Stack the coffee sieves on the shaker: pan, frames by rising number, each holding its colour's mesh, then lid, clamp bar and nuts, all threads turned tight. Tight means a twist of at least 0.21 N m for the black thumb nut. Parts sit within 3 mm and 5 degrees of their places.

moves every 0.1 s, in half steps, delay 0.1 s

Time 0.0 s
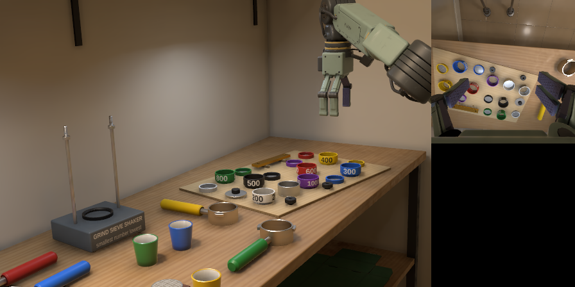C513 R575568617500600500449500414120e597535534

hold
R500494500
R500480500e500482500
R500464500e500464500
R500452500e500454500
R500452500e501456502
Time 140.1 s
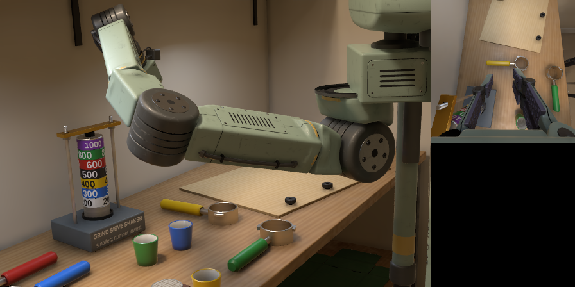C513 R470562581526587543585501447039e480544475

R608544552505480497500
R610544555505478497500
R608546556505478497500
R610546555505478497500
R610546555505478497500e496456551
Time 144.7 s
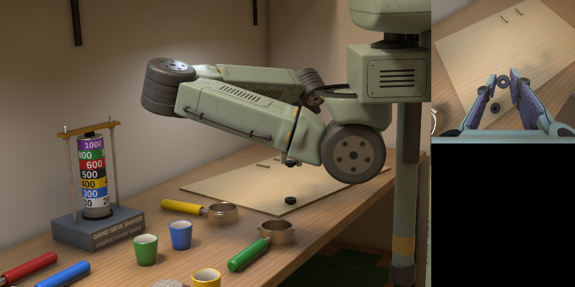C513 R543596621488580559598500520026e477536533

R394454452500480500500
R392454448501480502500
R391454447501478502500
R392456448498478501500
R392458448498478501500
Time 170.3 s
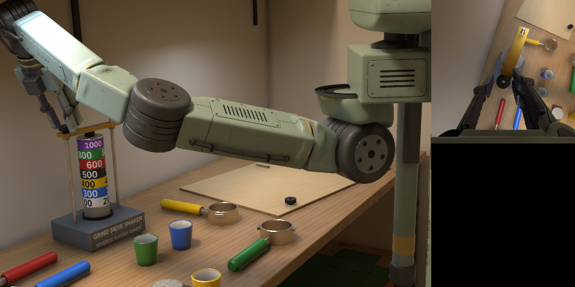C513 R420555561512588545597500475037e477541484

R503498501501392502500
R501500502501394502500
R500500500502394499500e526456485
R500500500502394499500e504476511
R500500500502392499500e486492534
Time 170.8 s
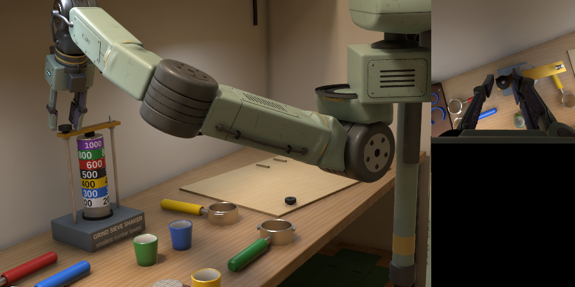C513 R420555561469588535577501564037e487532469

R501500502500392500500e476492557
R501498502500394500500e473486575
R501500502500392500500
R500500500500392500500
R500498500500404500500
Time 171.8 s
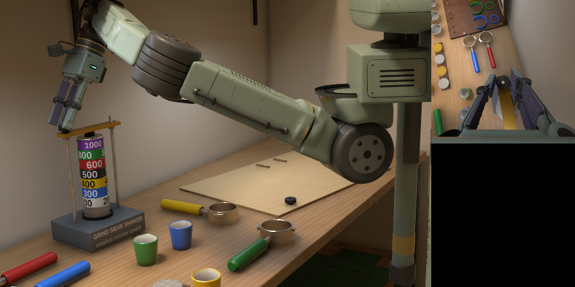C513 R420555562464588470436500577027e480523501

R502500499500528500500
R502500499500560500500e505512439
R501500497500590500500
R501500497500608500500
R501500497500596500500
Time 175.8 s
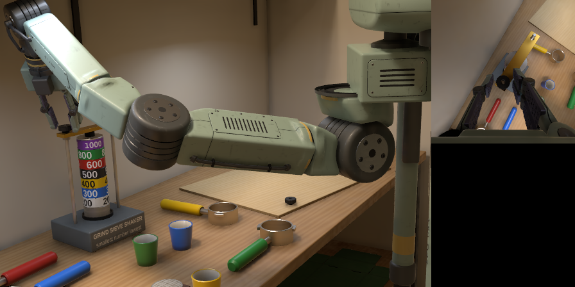C513 R420555561506588547599499488038e476547483

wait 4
R501486502512500500500
R505474504522500498500
R521476508524500497500
R539490514519500496500
R554502519511502498500
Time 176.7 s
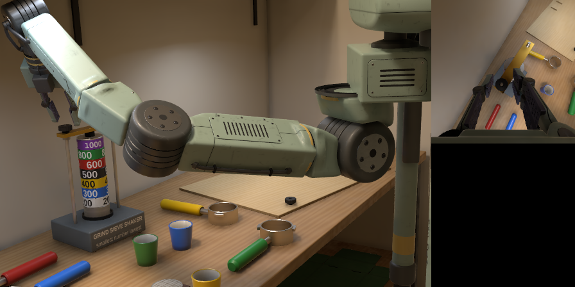C513 R422551562507582557599500488038e477550480

R562512521
R580520529500506500500
R594530532500508500500
R606538537501510497500e503544486
R610544539501512497500e503546489
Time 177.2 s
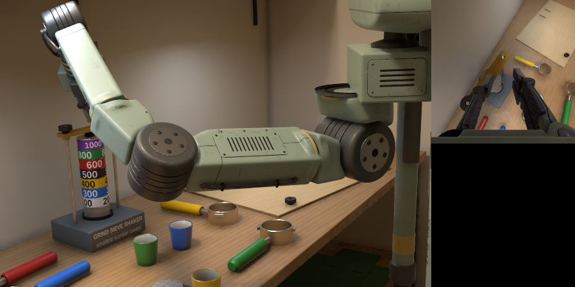C513 R441555569509579560599500485038e479558472

R611548541499514498500
R614550541500514500500
R613552540500516500500
R610552539499516498500
R607554538499516498500
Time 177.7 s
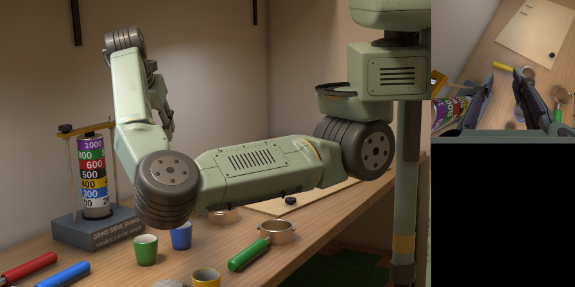C513 R470567579516579559596501474038e480568470

R607556538499516498500
R611558541499516498500
R608556540500516500500
R608556540500514500500
R608558540497514499500
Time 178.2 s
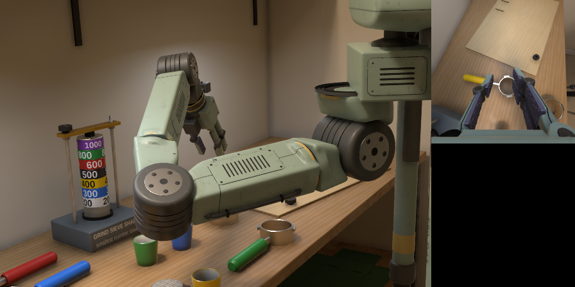C513 R499582590524580555592500461038e478574476

R604556538497512499500e481514558
R604556538500510500500
R602556537500508500500
R596552536500508500500
R581544530
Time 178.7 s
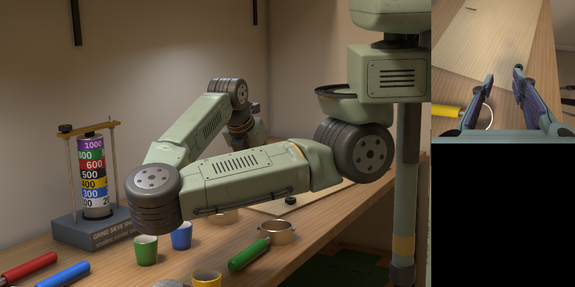C513 R527597600529581551588500452038e473577491

R564536525
R544526515
R530516510
hold
R504502502
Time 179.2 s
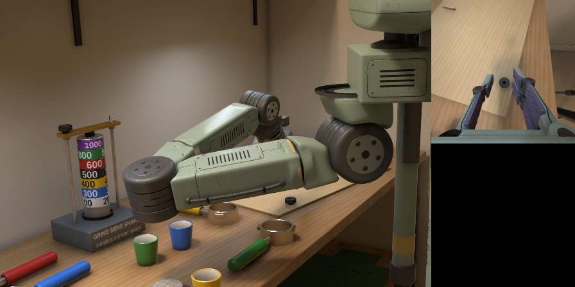C513 R543606606530581551587499450038e471577505

hold
hold
R497516499
R497530499
R500540500
R500542500
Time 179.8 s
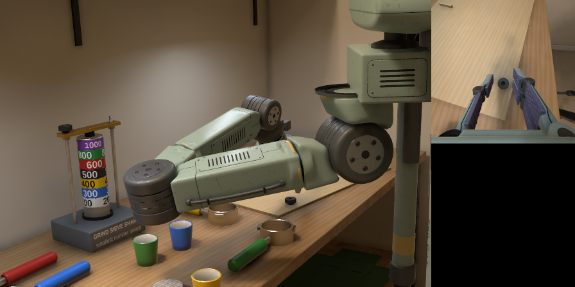C513 R543609606530581551587499450038e471579504

R500534500
R499522498
hold
R500502500498500501480
hold
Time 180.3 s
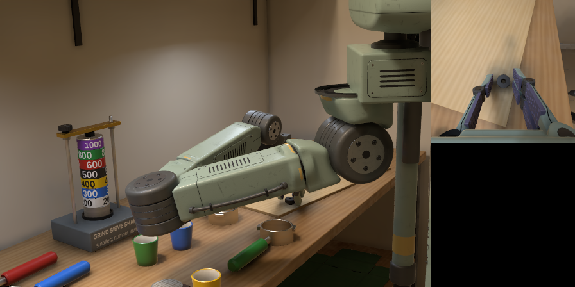C513 R543616606530581551587499450038e472583503

Re501508502
hold
hold
hold
R500486500
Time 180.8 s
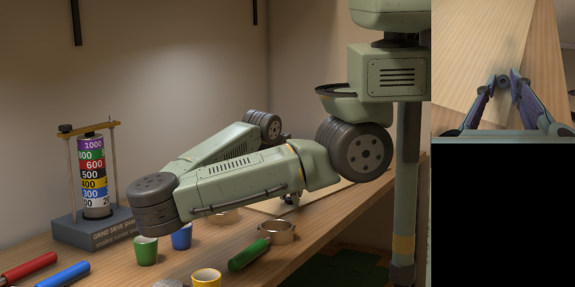C513 R543616606530581550587499450027e472584503

R495466499500498500500
R474446492500494500500
R450436486500488500500
R422430479500480500500
R407432477500472500500
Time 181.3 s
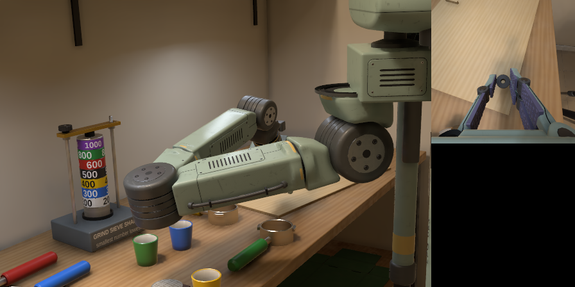C513 R537606604527581552589500454027e472579500

R398436475500466500500
R396434474500462500500
R395434472500458500500
R396434474500456500500
R396434474500454500500
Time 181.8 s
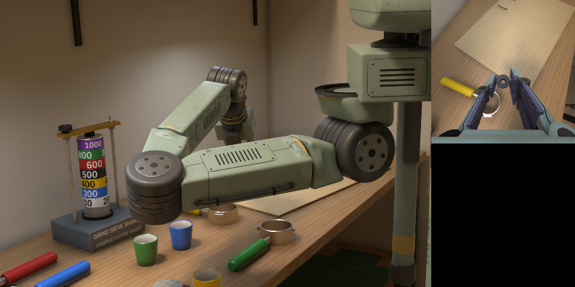C513 R511588597510581558599499484027e475569482

R396434474501454502500e514458468
R397434473499454503500
R397436473498456501500
R397434473500458500500
R399436472501460502500
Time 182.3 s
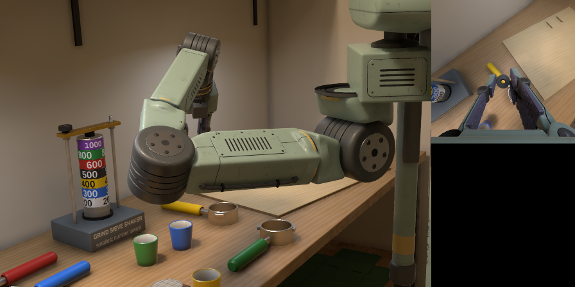C513 R483571590486581557597499525027e478557474

R399438472501462502500
R403442474501468502500
R410450475498474501500
R424462478498482501500
R436472483501490502500
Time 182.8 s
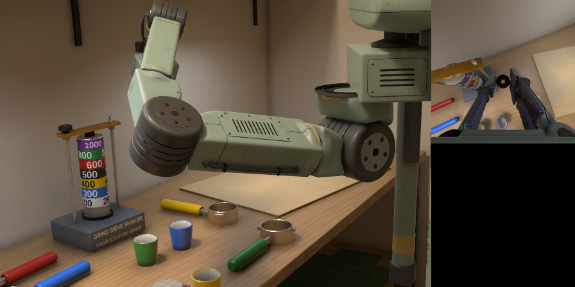C513 R458555583470581550585499553027e481546472

R445480486501496502500
R459488490
R472492491e497502507
R486496497e498504504
R495498499e500500500
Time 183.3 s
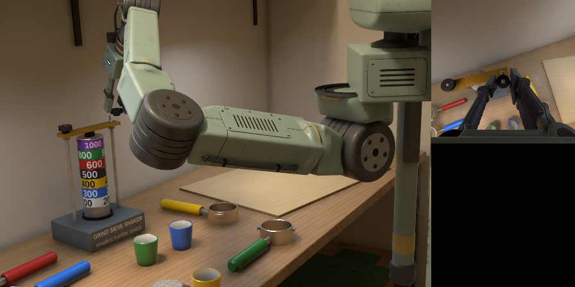C513 R445550579467581548582499557027e481544472

hold
hold
R497500507
R492500514
R487500522
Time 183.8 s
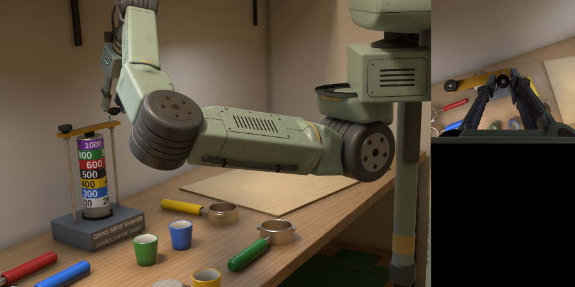C513 R444550579467581548582500557027e481544473

R487500522
R489502516500498500500
R493502511
R496504505
R498506501
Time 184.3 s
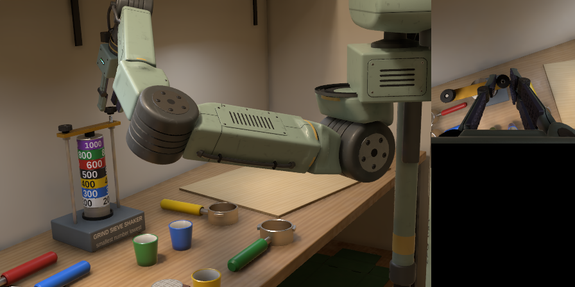C513 R441550584467581548582499558027e479543477

R500512500
R500516500
R500516500
R500512500
R502506499
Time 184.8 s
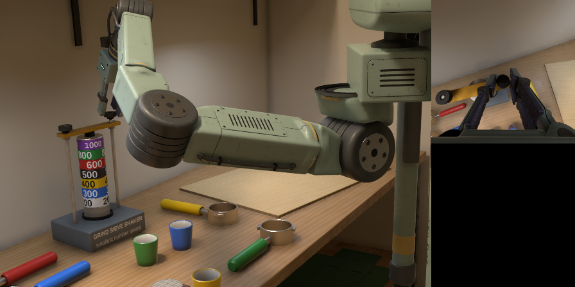C513 R441553584466581548582499558027e479545476

hold
hold
R500500500500526500500
R500500500500554500500e488546507
R497500499500576500500
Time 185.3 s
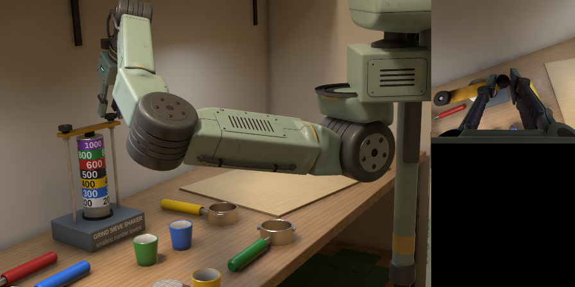C513 R441554584470581550585499552027e479547476

R497500499500592500500
R497500499500600500500
R498500501501602502500
R499502503501602502500e482472590
R499502503501598502500e492432591
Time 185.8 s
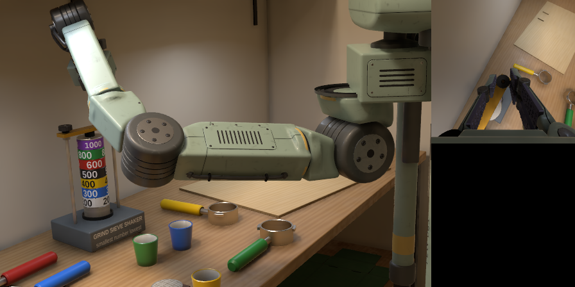C513 R440554584517581556596499472027e473555489

R501502502499582503500e502422585
R501502502499566503510e508432579
R502500499499536503500
R502500499499508503500
R499500498499474503500
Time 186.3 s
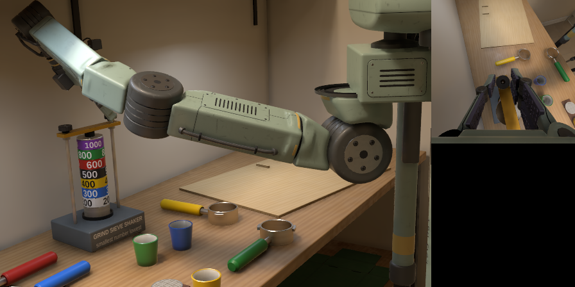C513 R440554584549580534558499419034e473540510

R499502498498442504500
R501500497496412505500e522490370
R503498498495390503500
R504498500497384502500
R503502501496380500500
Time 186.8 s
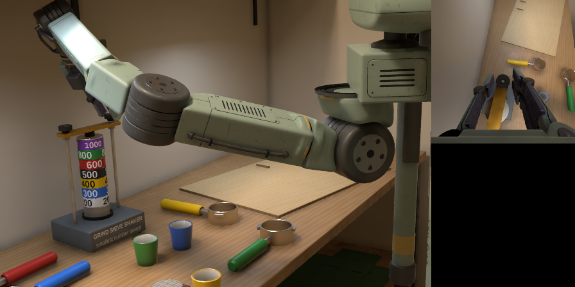C513 R440554584521583551593499463037e477538486

R501502502495384499500
R501502502495388499500
R501502502496392498500e553402522
R503502501498398497500e513452541
R501502502497398495500e479490562
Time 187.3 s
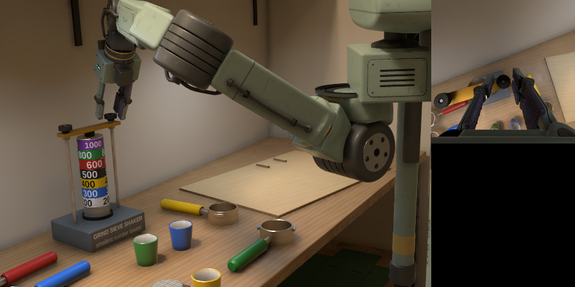C513 R441555585468586540579500562037e494514477

R497500502497390495500e456514587
R499500503498392497500e448532599
R499500503498408497500e451542593
R500502500499440498480e466536565
R500502500499474498500
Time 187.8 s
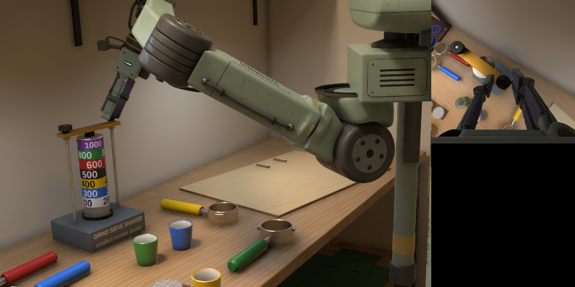C513 R440555585452588500499499600037e484518497

R499502498499508498500
R499500498500542500500
R499502498500572500500
R499502498500598500500
R499502498499614498500e485578428
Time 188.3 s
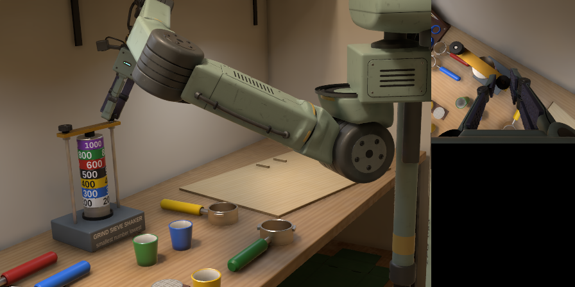C513 R440555585453588508515500599027e481524494

R499500498499618498500
R499500498500620500500
R499500498500618500500
R499500498500618500500e475562532
R499500498500620500500
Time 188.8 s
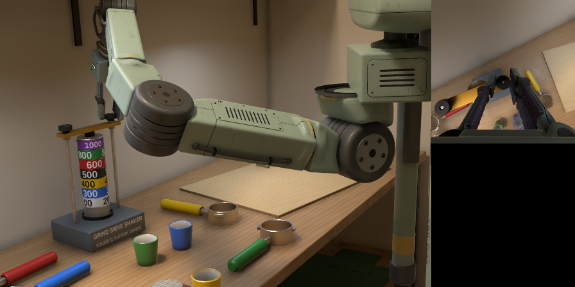C513 R440555585484588544593499536027e477543483

R499500498500618500500
R500502500500618500500e488484584
R500502500501608502500e497460584
R500502500501590502500e504448577
R499500498501558502510e507456554
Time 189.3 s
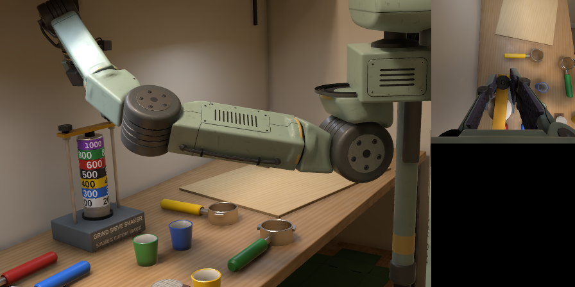C513 R440555585531588536577499436027e472545502

R499500498501526502500e506468522
R500500500501490502500e507478477
R500500500498458501500
R500500500498428501500
R500500500501404502500
